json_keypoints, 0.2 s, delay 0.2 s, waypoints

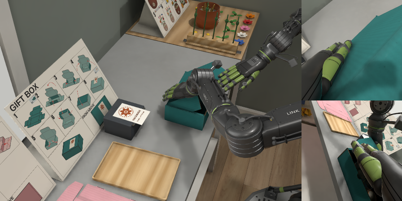R 372 -24 119, 14 15 -98, 63 75 21, 30, tips 56 104 74, 27 143 97, 4 153 102, -17 145 98, -40 124 84. L 534 68 66, -20 -19 -96, -93 35 12, 29, tips 55 -104 74, 27 -144 96, 4 -153 102, -18 -145 97, -40 -123 85. Base. Camera 265 1055 948, 30 -70 -65, -91 -41 1
{"right": {"points": [354.5, -41.8, 236.2, 356.2, -42.1, 113.7, 387.6, -4.9, 124.1], "thumb": [55.6, 103.6, 74.4], "index": [26.7, 143.4, 97.1], "middle": [4.3, 153.4, 102.0], "ring": [-17.5, 144.9, 97.9], "little": [-39.9, 124.4, 83.7]}, "left": {"points": [558.1, 90.5, 181.3, 511.4, 76.3, 69.0, 557.0, 58.9, 63.0], "thumb": [54.6, -104.4, 74.4], "index": [27.0, -143.7, 96.3], "middle": [4.2, -153.5, 101.7], "ring": [-18.0, -145.0, 97.5], "little": [-40.0, -122.7, 84.9]}, "base": [0.0, 0.0, 0.000]}

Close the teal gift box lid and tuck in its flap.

{"right": {"points": [353.0, -41.2, 235.4, 355.2, -41.5, 112.8, 386.9, -4.0, 123.6], "thumb": [54.3, 103.8, 75.4], "middle": [4.3, 152.4, 103.0], "little": [-39.9, 124.6, 83.6]}, "left": {"points": [559.5, 92.8, 180.9, 511.3, 77.7, 69.2, 557.8, 60.0, 62.8], "thumb": [56.0, -103.3, 74.3], "index": [27.1, -143.6, 96.4], "middle": [4.3, -153.2, 101.9], "ring": [-18.4, -145.8, 96.9], "little": [-39.8, -122.3, 85.4]}, "base": [-0.8, -0.5, 0.000]}
